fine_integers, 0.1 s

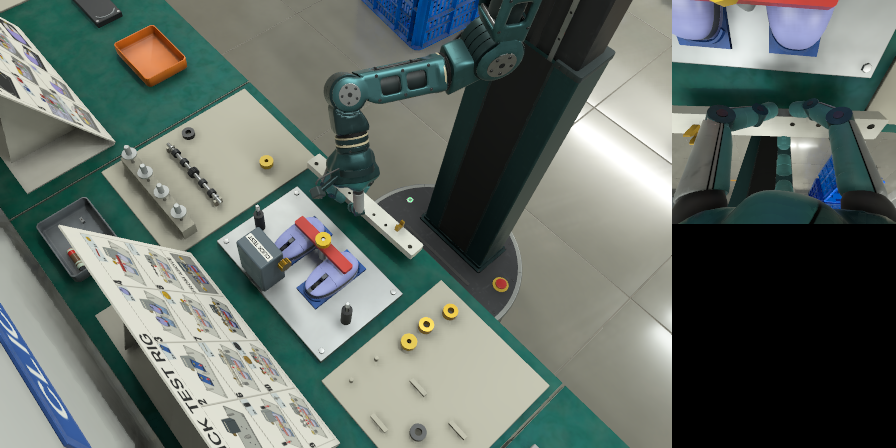R 348 -45 50, 0 0 -100, -43 -90 0, 30, tips 0 -17 148, 14 8 150, -32 19 153. Base. Camera 810 405 1051, -35 -37 -86, -76 65 3
34814,-4456,5042,-30638,6874,-6,3043,0,-1703,14790,1402,809,15015,-3233,1867,15287,0,0,0

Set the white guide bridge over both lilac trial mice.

35399,-4170,6436,-30899,5668,-311,1594,0,-917,14394,-711,-367,13580,-127,48,13846,3,0,-1
